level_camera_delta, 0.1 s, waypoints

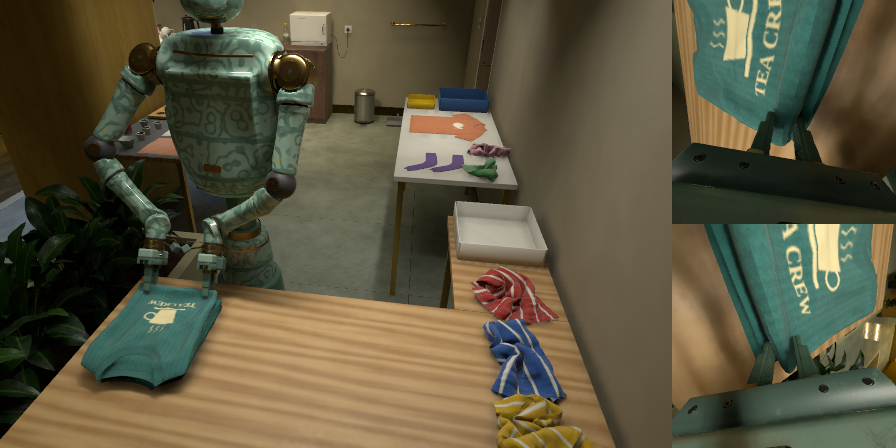R -602 934 1169, -7 80 -60, -11 -60 -79, 26. L -410 936 1144, -9 80 -60, 11 60 79, 26. Base. Camera 1801, 0 51 86, 100 0 0

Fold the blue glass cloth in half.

R501499508500499501500 L501498509501500500500 B500500500
